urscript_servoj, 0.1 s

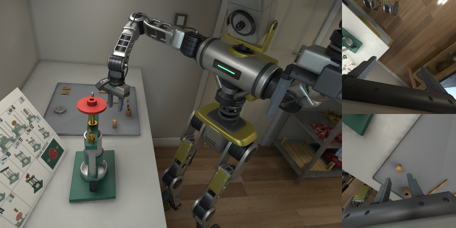R joints 100 81 -120 121 -99 72 20, 332 -350 126, 0 0 -100, 36 -93 0, 40. L joints -22 140 41 72 132 -108 17, 415 342 535, 0 0 -100, 0 100 0, 110. Torso joints 453. Base. Camera 813 385 739, -62 -53 -57, -72 67 17
servoj([1.7417, 1.4163, -2.0929, 2.1105, -1.7319, 1.2578, 0.3472]) # right
rq_move(162) # right
servoj([-0.3868, 2.4404, 0.7072, 1.2521, 2.3122, -1.8936, 0.2895]) # left
rq_move(0) # left
set_torso([0.453])
set_base([0.000, 0.000, 0.0000])

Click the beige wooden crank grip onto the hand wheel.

servoj([1.6554, 1.3750, -2.1257, 2.0693, -1.7974, 1.1582, 0.3775]) # right
servoj([-0.3858, 2.4398, 0.7070, 1.2536, 2.3120, -1.8935, 0.2901]) # left
set_base([0.000, 0.000, -0.0001])
